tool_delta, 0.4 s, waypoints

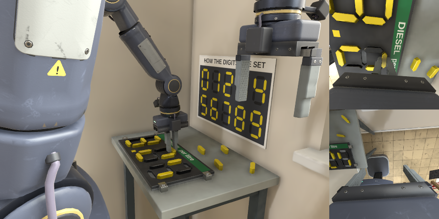R 170 82 382, 0 100 0, 44 0 -90, 110. L 27 334 767, 6 100 2, 91 -7 41, 13. Base. Camera 360, 0 25 97, 100 0 0

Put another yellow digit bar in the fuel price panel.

R500500500 L500500504500500500515 B500500500
